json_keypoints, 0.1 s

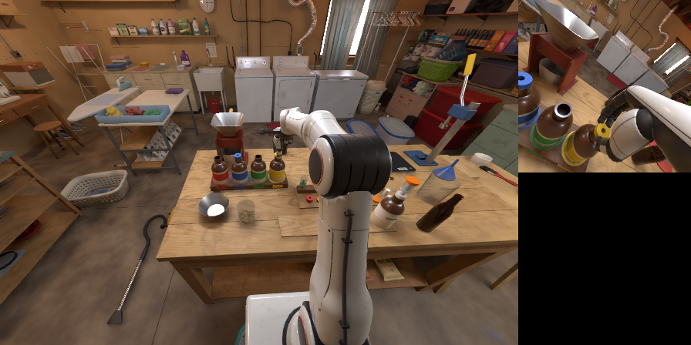R 781 10 213, 4 -2 -100, 100 -3 4, 28, tips 21 43 176, 33 91 177, 9 93 177, -14 61 79, -31 59 72. Base. Camera 24 152 748, 75 -4 -66, -5 -100 0
{"arm": {"points": [776.0, 12.2, 332.4, 757.5, 10.6, 211.5, 805.0, 9.3, 213.6], "thumb": [21.1, 42.8, 176.1], "index": [33.3, 90.5, 177.0], "middle": [9.3, 93.0, 177.0], "ring": [-14.2, 61.1, 79.4], "little": [-31.2, 59.4, 72.2]}, "base": [0.0, 0.0, 0.000]}

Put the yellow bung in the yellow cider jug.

{"arm": {"points": [774.5, 11.9, 314.9, 762.4, 10.2, 194.5, 794.3, 9.3, 195.6], "thumb": [25.1, 80.8, 161.1], "index": [31.2, 73.8, 172.2], "middle": [7.8, 73.1, 169.3], "ring": [-14.3, 60.6, 79.3], "little": [-30.5, 59.4, 72.6]}, "base": [0.0, -0.1, 0.000]}
